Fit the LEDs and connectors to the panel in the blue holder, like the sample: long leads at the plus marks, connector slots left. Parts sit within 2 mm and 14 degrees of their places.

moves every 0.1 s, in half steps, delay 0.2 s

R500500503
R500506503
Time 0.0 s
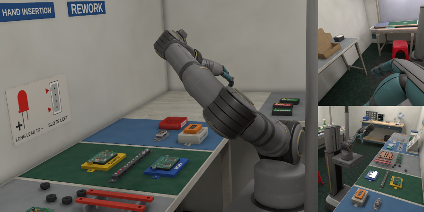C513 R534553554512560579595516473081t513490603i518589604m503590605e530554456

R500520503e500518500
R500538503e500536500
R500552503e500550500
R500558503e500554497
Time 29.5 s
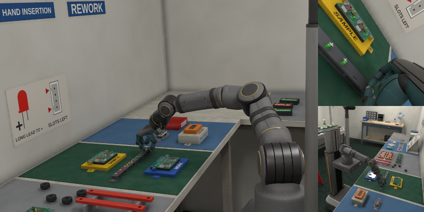C513 R478627620503598518412494548000t515531590i516546591m506537557e565572558

R507474482500530497500
R515478466500554500500e485432456
R522484451501570498500e475422443
R530490436501580498500e468422435
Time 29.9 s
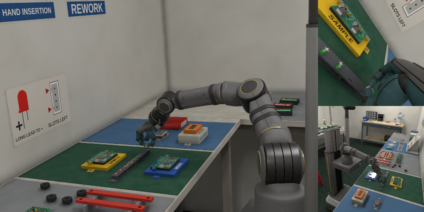C513 R479623618506598517418495557000t515531590i516546591m506537557e564564554

R536492429501584498500e464432434
R541494422503586500500e466448441
R542496418501586498500t501502500i501497499
R541498417501586498500i501497498
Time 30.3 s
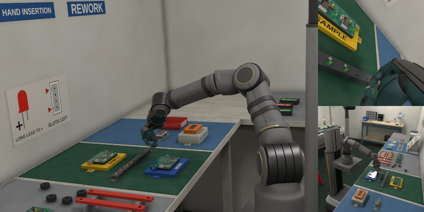C513 R485621606514598513454495589000t515531590i516546591m506537557e558552542

R539502418500586497500t501503499m500500499
R536504426500586497500t500504499i500496498m500500498
R532508436498584496500e462514502
R524510452497572497500e466520513
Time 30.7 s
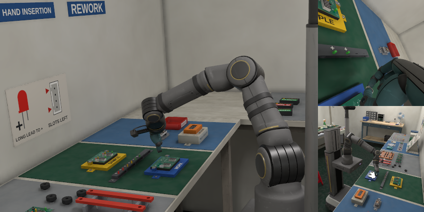C513 R492621592519598505505494600000t515531591i516546591m506537556e552549536

R517516467497556497500
R510518482497532497500
R504518493498514499500t501502499i501497499
R500512497i500498499m500500501
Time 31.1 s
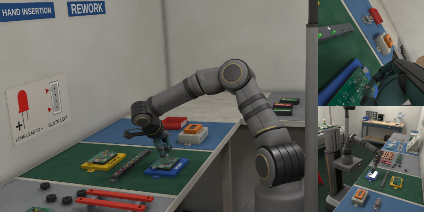C513 R496623583521598496544494589000t515531591i516546591m506537555e547551538

hold
R500502500t500502499m500500502
hold
hold
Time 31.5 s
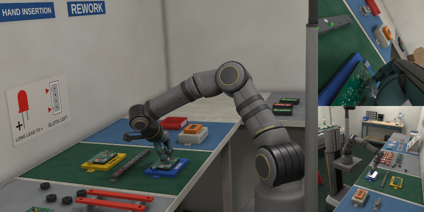C513 R497625583521598495547494588000t515531591i516546592m506537555e547552539

R502502501496494502500
R502502501493488502500
R502502501493488502500
hold
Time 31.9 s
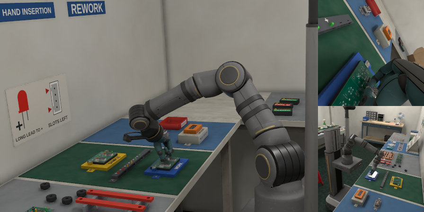C513 R497625583520598494546496589000t515531591i516546592m506537557e548552538

R500500500
hold
hold
hold
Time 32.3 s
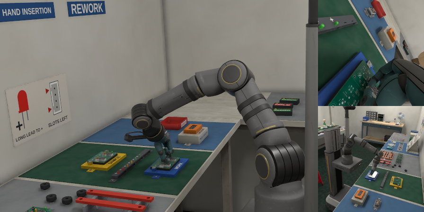C513 R497626583520598493542498591000t515531591i516546592m506537557e548551538

R499500502
R499502502
R500504500
R500504500
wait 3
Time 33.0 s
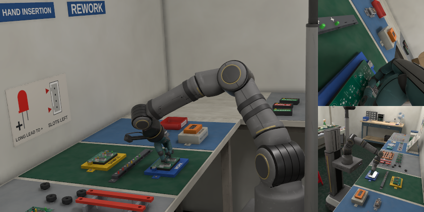C513 R497626583520598493542498591000t515531591i516546592m506537557e548552539

R502500501
R502502501
hold
hold
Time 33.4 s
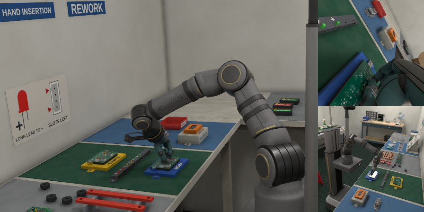C513 R497626583520598493542498591000t515531591i516546592m506537557e548552539

hold
hold
R502502501
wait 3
R502502501i501497498
R502504501t500503499
Rm500500499
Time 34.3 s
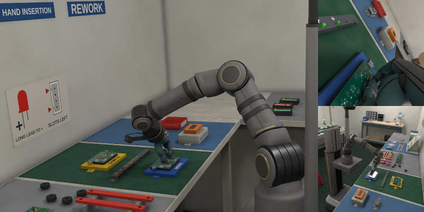C513 R497627583520598493542498591000t515531591i516546591m506537557e548552539

Ri500496498
Rm500501498
hold
Ri501497498
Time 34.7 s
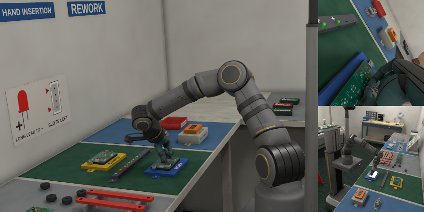C513 R497627583520598493542498591000t515531590i516545591m506537556e548552539

Ri500498499
Rt500501500i500499500
Rt500499500i500501500
Rt500498500
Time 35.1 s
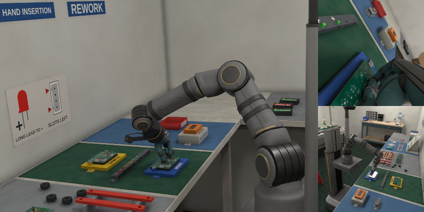C513 R497627583520598493542498591000t515531590i516545591m506538555e548552539

Rt500497500i500503500
Rt500497500i499503500
Rt500497501i499504501
Rt500497501
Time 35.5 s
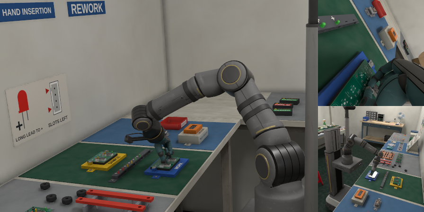C513 R497627583520598493542498591001t515529590i516547590m506538555e548552539

Rt500496501i499503501
Ri499503501
Rt500497501i499503501
hold
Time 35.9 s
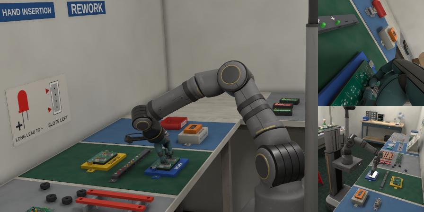C513 R497627583520598493542498591004t515527590i515549591m506538555e548552539

hold
R501492498
R498482499500498500500t499498502
R493478496500486500500
R482478493500472500500t500502500
R465484486502450501500m500499503e514486486
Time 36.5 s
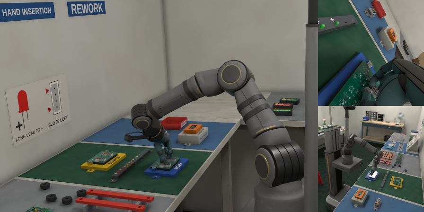C513 R497625583520598493541498591007t515525591i515551591m506538555e548551538

R446488481500434503500m500499504
R430492475500424503500m500499506
R418494471499422502500
R410498467499422502500m499500503
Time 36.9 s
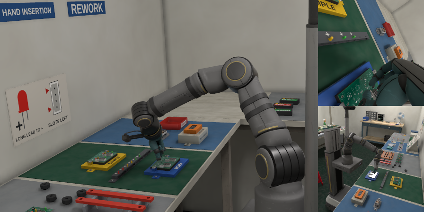C513 R488622580521598501505498600005t515527591i515551592m506537559e551548535

R407500465497420503500e500506510
R409502466499420504500m500500501e499512517
R412502468497420503500e501516524
R421504473497422503500e501520527
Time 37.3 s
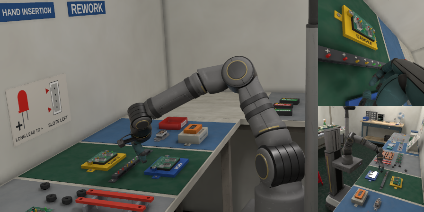C513 R472622574517598509458499591004t515527591i515552592m505536562e550549536

R431508477497424503500e504524532
R449514483497434503500
R465518489497450503500
R481524495499470502500
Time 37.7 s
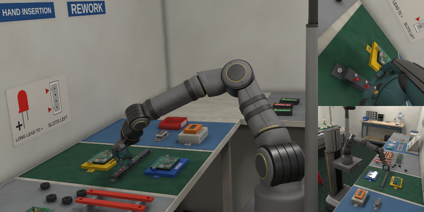C513 R460623570511598514425499566004t515527591i515552592m506536562e550552540

R491524498
R498518499
hold
R502502501
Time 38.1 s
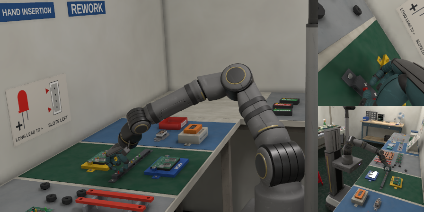C513 R456628569508598516414499551004t515527591i515552592m506536562e550555544

hold
hold
hold
R499504502
R499506502
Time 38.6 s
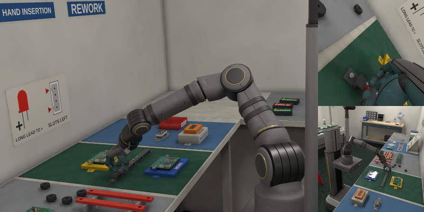C513 R456628569508598515414499551004t515527591i515552592m506536562e550555544

hold
R499502502
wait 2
R500500500i500501501
R500498500
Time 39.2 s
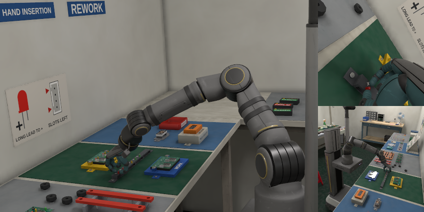C513 R456628569508598515414499551004t515527591i515552592m506536562e550556544

hold
R500502500
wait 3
R500500500i499501501
R500498500
R500500500
R500502500
hold
hold
Rt499502500i500497500
Rt500505500i501495500
Ri501495500
Rt500504500i501495500
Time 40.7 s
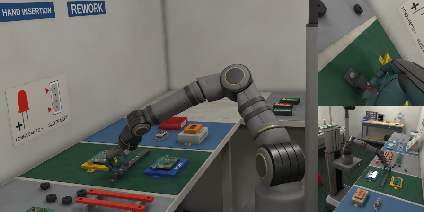C513 R456628569508598516414499551004t515527591i515552592m506536562e550556544

Rt500503500i500495500
Rt500499499i500499500
Rt500500499i500499499m500500499
R500498503i500500499m500500498
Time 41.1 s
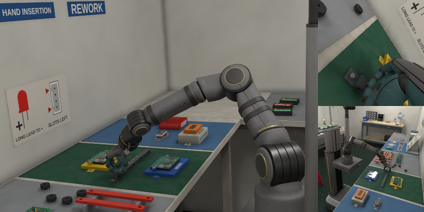C513 R456628569508598515414499551000t515531591i516546592m506536562e550556544

R500494500t500503499i500498500m500500497
Ri500498500
R500496500m500500498
Rm500500498
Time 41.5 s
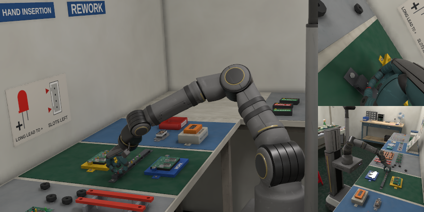C513 R456628569508598515414499551000t515531590i516546592m506536560e550555544

hold
hold
R500496500
R500490500
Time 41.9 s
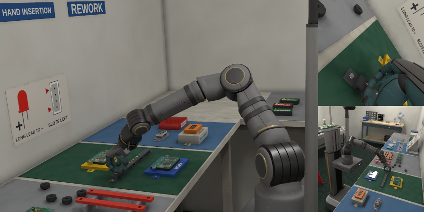C513 R456628569508598515414499551000t515531590i516546592m506536558e550555544

R500484500
R502480501500498500500
R507474504500486500500
R517470504500470500500e543502515
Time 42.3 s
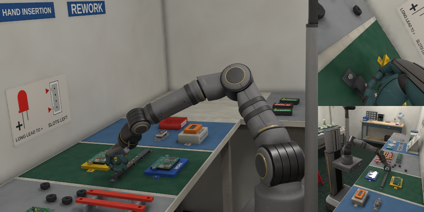C513 R456626569508598515414499551000t515531590i516546592m506536557e551555543

R532472506500446500500e570514532
R546480507500430503500e590538549
R559486510500418503500e602564562
R568490512500416503500e604590566
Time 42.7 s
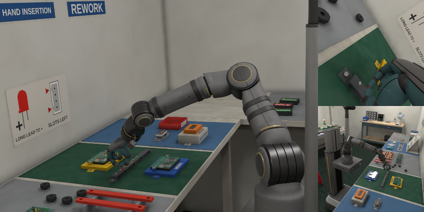C513 R460622569505598517405499531000t515531590i516546592m506536557e561557548

R575492513500414503500
R579496514499414504500
R579500514497414503500
R575502513497414500500
